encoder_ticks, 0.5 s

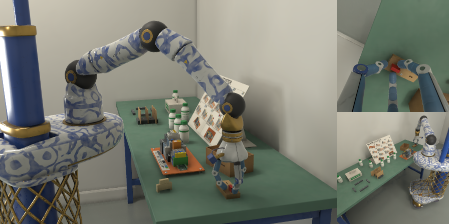R joints 74 60 -4 73 6 46 -135, 193 -558 35, 1 -1 -100, 57 82 0, 26, tips 0 -22 146, 18 11 146, -18 10 146. Torso joints 547. Base. Camera -665 -1111 516, 71 67 -24, 68 -73 -2
2893,2736,1998,2876,2116,2576,506,26,0,-22,146,18,11,146,-18,10,146,547,0,0,2048

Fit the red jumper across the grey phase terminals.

2893,2737,1998,2876,2116,2575,507,7,0,-12,146,9,6,147,-9,5,147,547,0,0,2048
